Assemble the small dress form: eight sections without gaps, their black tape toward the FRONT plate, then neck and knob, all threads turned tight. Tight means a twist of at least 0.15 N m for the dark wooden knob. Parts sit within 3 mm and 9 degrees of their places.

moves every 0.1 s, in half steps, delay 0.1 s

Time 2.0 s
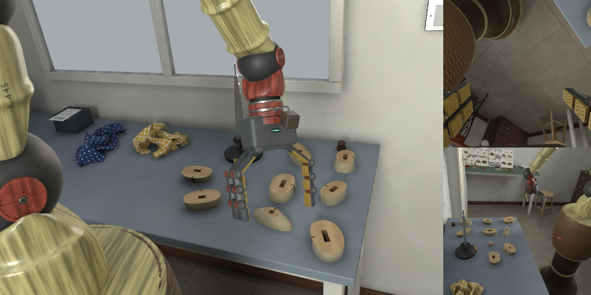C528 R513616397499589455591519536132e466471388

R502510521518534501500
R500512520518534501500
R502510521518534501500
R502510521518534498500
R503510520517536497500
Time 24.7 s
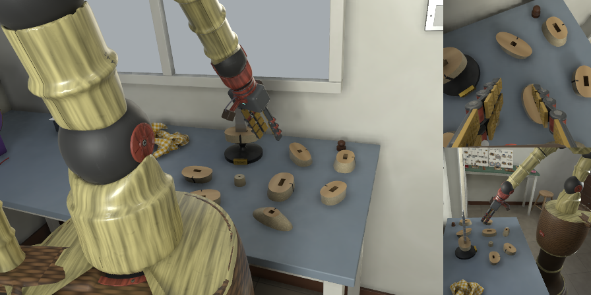C528 R520629506532588535572502430047e470492415

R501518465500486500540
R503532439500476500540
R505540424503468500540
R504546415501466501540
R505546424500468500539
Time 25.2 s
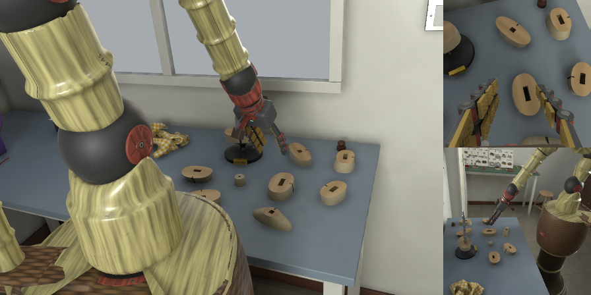C528 R521636493525588541584502445064e473491412

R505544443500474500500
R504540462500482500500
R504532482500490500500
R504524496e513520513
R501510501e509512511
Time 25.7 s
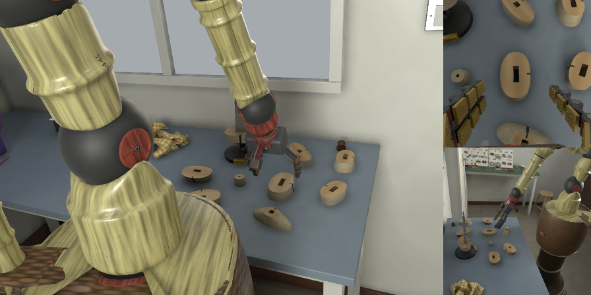C528 R523647483517587545592502461099e480495411

hold
hold
hold
R499510510500502500500
R500524523500506500500
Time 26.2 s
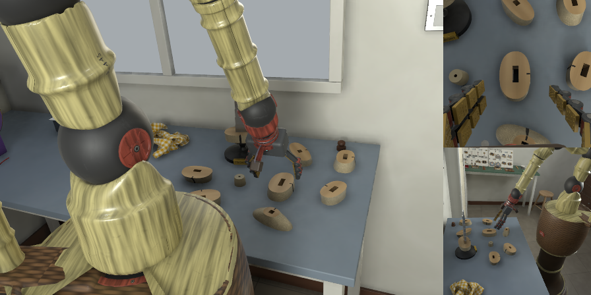C528 R523648483517587545592502461099e481496412

R503540531500506500500
R506546534501506499500
R509548528
R509544523501500499460
R507534515500500500460
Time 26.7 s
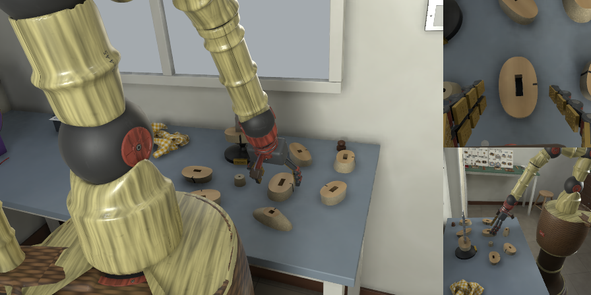C528 R524660491519588544590502457099e481508416

R506524511500500500460
R504510507
R500502500501500499460
R499496499501500499460
R499496496500500500467
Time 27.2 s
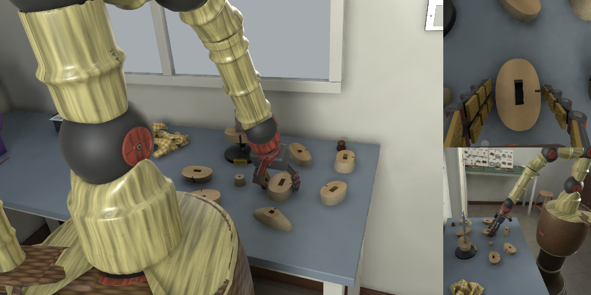C528 R525665494520587544590502457075e483514419

hold
hold
R499498499
hold
hold
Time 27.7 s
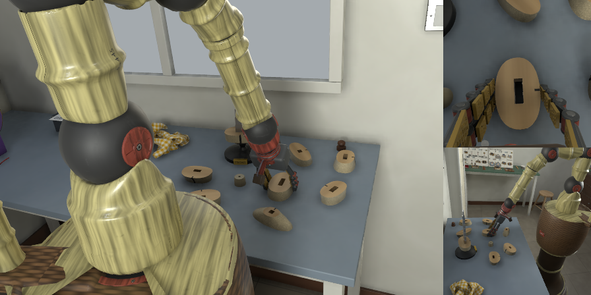C528 R525665494519588544590502457068e483514419

R499484499
R499470501500502500500
R497446506500506500500
R495426511500510500500
R489408526500518500500
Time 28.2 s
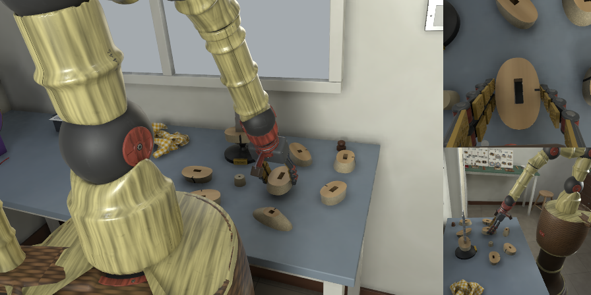C528 R525658494521587544589502454068e482510418

R484402534500526500500
R481400543500532500500
R479400547499536499500
R478402548499538499500
R479402547500536500500
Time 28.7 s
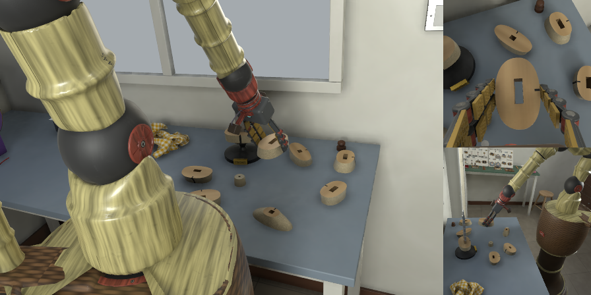C528 R521633504532587537574501433068e472496414

R482400547500536500500
R482400547499536501500
R481402548500538500500
R481402548500538500500
R478402548500538500500
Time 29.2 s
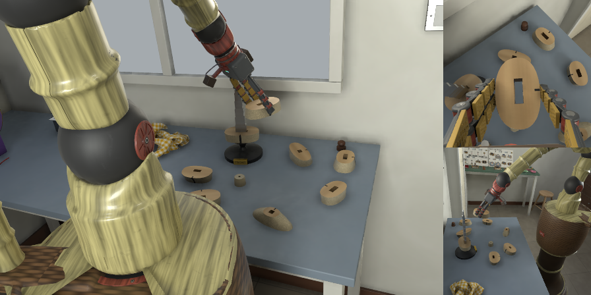C528 R516609516542588524548501412068e465488416

R478402548500538500500
R477406550500538500500
R477408553500536500500
R474418558500536500500
R473430563500536500500
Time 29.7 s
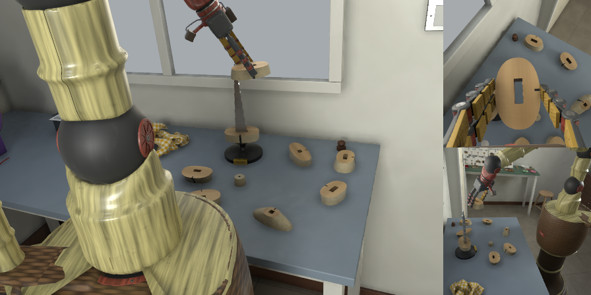C528 R509585530547588509517501401068e462485426

R471452570500538500500
R470470574501534499500
R473492568501530499500
R478502557501522499500
R486508537500516500500
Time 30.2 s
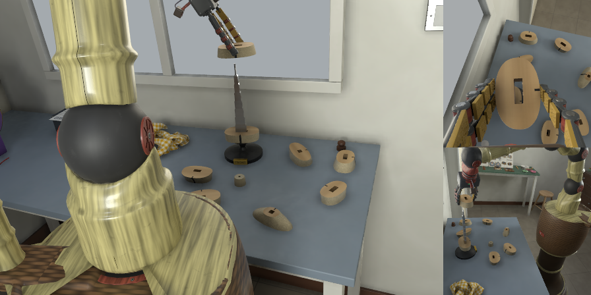C528 R501576548547588494486501401068e460493447

R493508521500510500500
R496504507
hold
hold
R503498497
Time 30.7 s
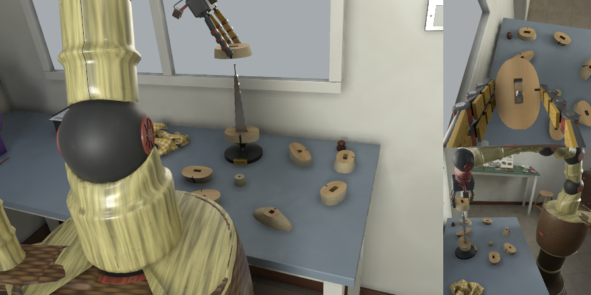C528 R499578553547588491480501402068e459499455

Re502544507
Re500542506
hold
Re500530506
R501504496
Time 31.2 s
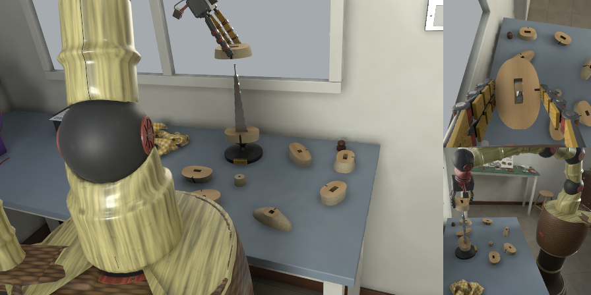C528 R499578553547588491480501402068e459501455

R503518497
R504534499
R506546497
R504556496
R501562496
